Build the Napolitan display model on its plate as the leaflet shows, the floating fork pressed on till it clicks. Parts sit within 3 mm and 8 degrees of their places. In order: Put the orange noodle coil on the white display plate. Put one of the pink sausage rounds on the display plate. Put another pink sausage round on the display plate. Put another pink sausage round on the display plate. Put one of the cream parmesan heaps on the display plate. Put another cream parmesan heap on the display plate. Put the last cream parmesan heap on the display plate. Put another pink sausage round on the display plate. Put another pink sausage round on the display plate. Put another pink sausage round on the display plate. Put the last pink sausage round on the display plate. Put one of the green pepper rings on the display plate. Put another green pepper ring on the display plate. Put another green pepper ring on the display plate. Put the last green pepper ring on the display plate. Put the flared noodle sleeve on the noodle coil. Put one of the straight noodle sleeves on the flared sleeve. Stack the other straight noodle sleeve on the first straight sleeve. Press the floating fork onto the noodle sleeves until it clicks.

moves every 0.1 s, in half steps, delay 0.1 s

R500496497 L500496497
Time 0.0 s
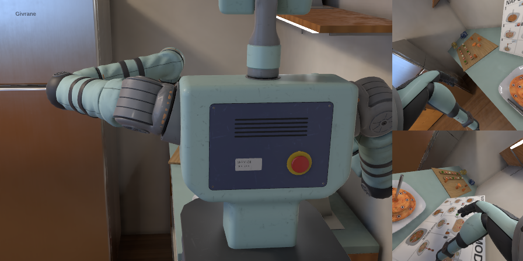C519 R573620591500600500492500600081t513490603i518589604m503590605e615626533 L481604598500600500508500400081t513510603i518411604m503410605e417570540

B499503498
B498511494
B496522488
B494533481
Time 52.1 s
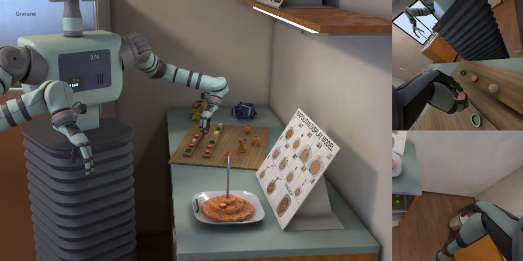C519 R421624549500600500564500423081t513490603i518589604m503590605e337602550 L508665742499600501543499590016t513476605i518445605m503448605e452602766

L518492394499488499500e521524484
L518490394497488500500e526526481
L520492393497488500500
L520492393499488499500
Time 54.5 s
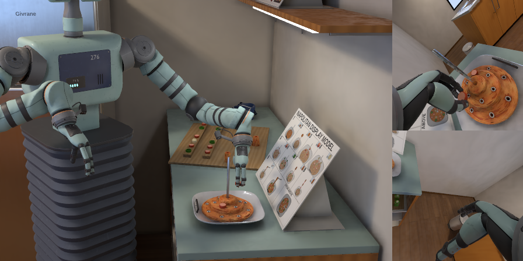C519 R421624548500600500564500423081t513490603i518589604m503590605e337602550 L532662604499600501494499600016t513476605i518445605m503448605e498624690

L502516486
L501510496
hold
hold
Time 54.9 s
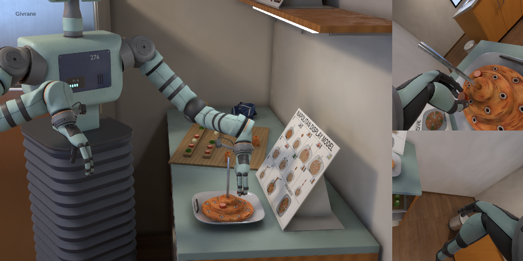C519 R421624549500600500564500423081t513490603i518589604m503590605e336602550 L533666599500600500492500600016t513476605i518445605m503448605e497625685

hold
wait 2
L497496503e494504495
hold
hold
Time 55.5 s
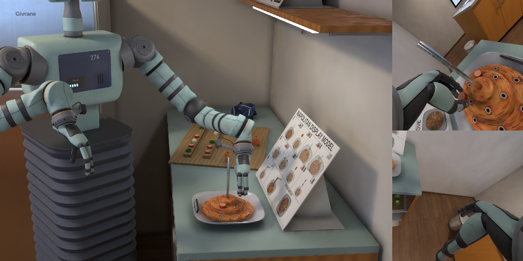C519 R421624549500600500564500423081t513490603i518589604m503590605e336602550 L533666599500600500492500600016t513476605i518445605m503448605e496625685

hold
hold
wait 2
L499506504
L499514504
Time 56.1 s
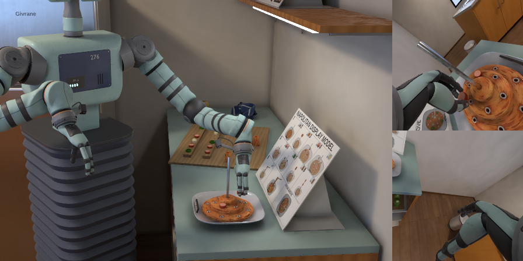C519 R421624549500600500564500423081t513490603i518589604m503590605e336602550 L533666600500600500492500600016t513476605i518445605m503448605e496626685

L500514503
L500512503
L499510501
L499508501
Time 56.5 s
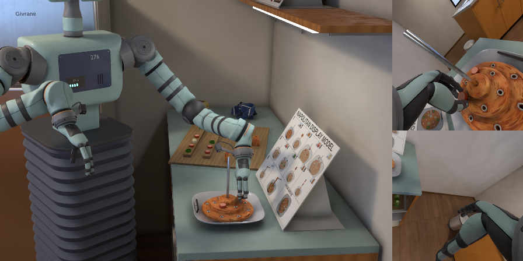C519 R421624549500600500564500423081t513490603i518589604m503590605e336602550 L533670600500600500492500600016t513476605i518445605m503448605e495626685

hold
L499498501
hold
Lt499495498i499503499
L499498501
L499502501
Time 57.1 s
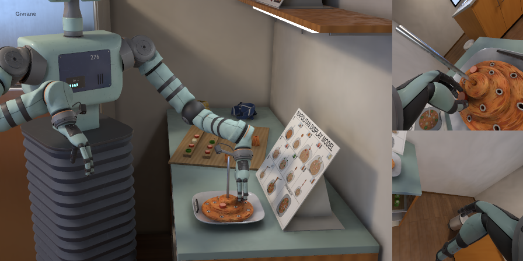C519 R421624549500600500564500423081t513490603i518589604m503590605e336602550 L533671600500600500492500600016t513476605i518445605m503448605e494627685

L499506501t499496500i500502500m501502500
L499504501t500499500i500501500m500501500
Lt501500500i500499500m500499500
Lt501501500i500498500
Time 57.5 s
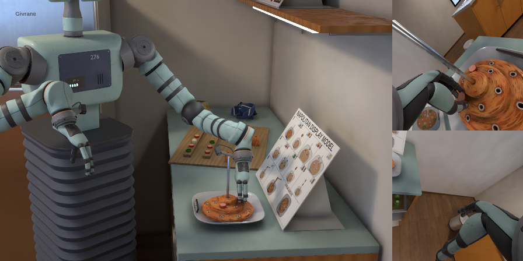C519 R421624549500600500564500423081t513490603i518589604m503590605e336602550 L533672600500600500492500600017t512476605i518445605m503448606e494627684

Lt500502500i500498500m500498500
Lt500503500i500497500m500497500
Lt500504500i500497500m500496500
Lt500503500i500498500m500494500
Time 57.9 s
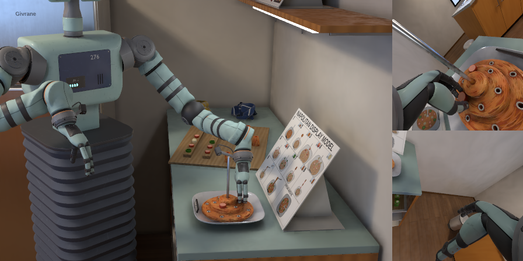C519 R421624549500600500564500423081t513490603i518589604m503590605e336602550 L533672600500600500492500600021t512478605i518443605m503446606e494627685

hold
hold
hold
L499496501
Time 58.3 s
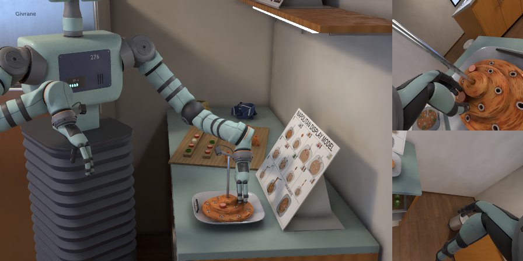C519 R421624549500600500564500423081t513490603i518589604m503590605e336602550 L533672600500600500492500600028t512481605i518441605m503440606e494627685

L499492501
L499480504
L498466511500502500500
L496454537500504500500
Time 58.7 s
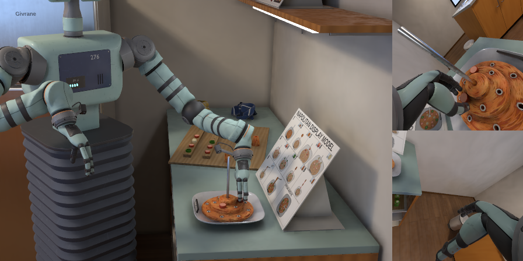C519 R421624549500600500564500423081t513490603i518589604m503590605e336602550 L533669600500600500493500600028t512481605i518441605m503440606e495627685

L494446563500508500500
L488454587500512500500
L482468600500514503500
L477482604500514503500
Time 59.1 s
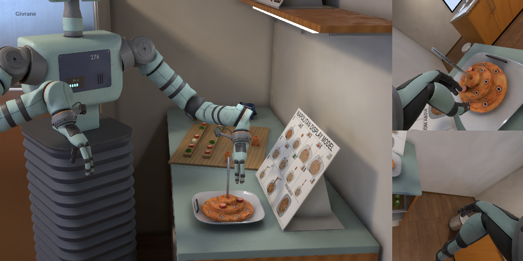C519 R421624549500600500564500423081t513490603i518589604m503590605e336602550 L531660615501600500499500600028t512481605i518441605m503440606e497625698

L473492603501514501500i500499500e480496590
L469498605501516501500e471494588
L468502603501516501500e467488589
L466506605501514501500e463484585
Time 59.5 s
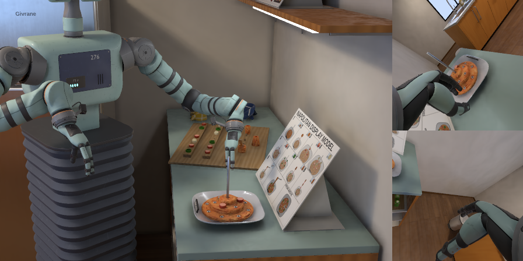C519 R421624549500600500564500423081t513490603i518589604m503590605e336602550 L525658638501600499510501599028t512481605i518440605m503440606e492624719

L466508605500514503500e458482581
L466506605500516503500e454480577
L466506605501516501500e451478571
L465508603501514501500e448476569
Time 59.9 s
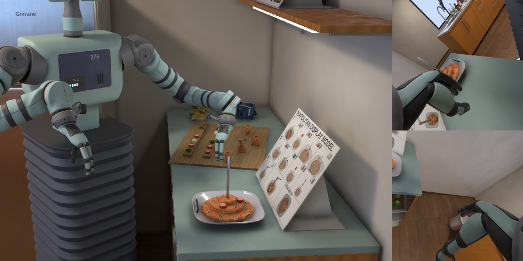C519 R421624549500600500564500423081t513490603i518589604m503590605e336602550 L518660661500600499521501598029t512481605i518440605m503440606e483620738

L466508602501514501500t500501500e446474562
L466508602501514501500e443474556
L465506603501514501500e441472552
L465506603501514501500e444470546
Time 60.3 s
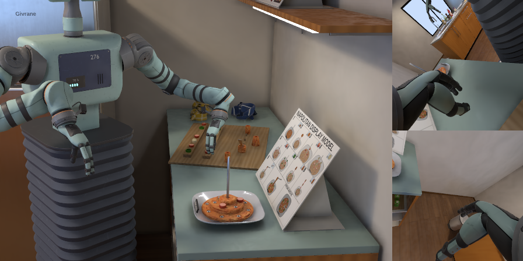C519 R421624549500600500564500423081t513490603i518589604m503590605e337602550 L511662683500600499531501595029t512482605i518440605m503440606e470615752

L465506603501516501500i500499500m500499500e444470541
L466508605501516501500
L466508605501514501500
L468508603503514500500
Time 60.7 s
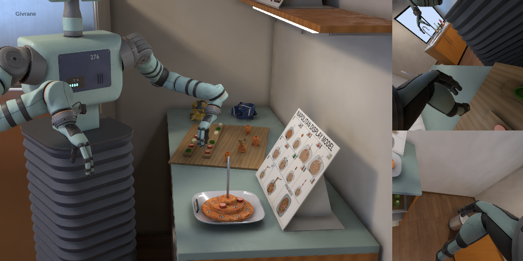C519 R421624549500600500564500423081t513490603i518589604m503590605e337602550 L503664709500600499543501590030t512482605i518439605m503439606e454607763

L466508602501514499500
L466510599501514501500
L469512593501514501500e466486510
L474514579501510501500
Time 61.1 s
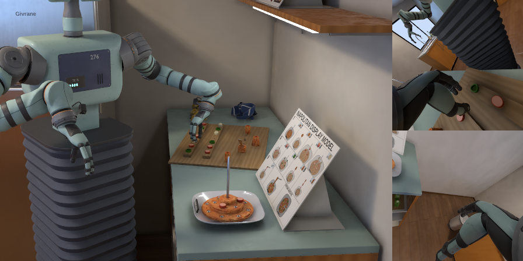C519 R421624549500600500564500423081t513490603i518589604m503590605e337602550 L496666731500600499553501585030t512482605i518439605m503439606e445602767

L479516562501508501500
L486516539503506500500
L492514520
L496506510500502500500
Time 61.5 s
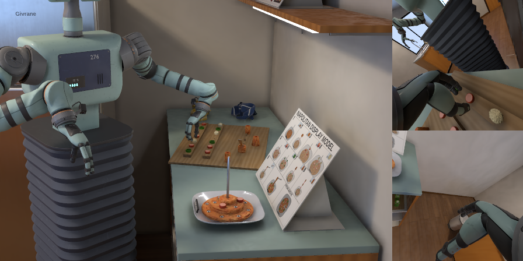C519 R421624549500600500564500423081t513490603i518589604m503590605e337602550 L493670740500600500556500583030t512482605i518439605m503439606e443602767

hold
L499498499
L499498499
hold
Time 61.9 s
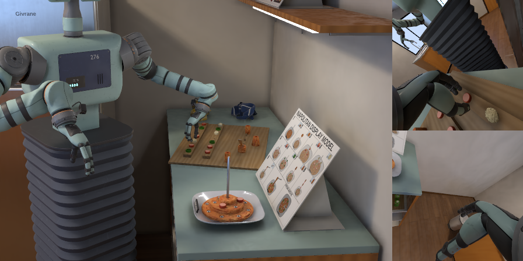C519 R421624549500600500564500423081t513490603i518589604m503590605e337602550 L493671740500600500557500582030t512482605i518439605m503439606e442602767

hold
hold
L501498499
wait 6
L497506494
L493516490i500501500m500501499
